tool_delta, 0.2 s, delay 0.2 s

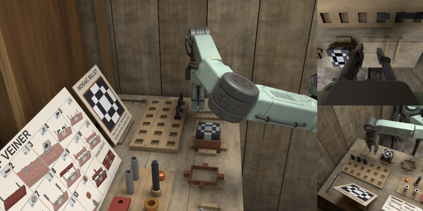R 122 571 1045, 1 100 -1, 20 0 98, 36. Base. Camera 675, -2 48 88, 100 4 0

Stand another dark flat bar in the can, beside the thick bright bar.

R547583499500501499500 B500500500
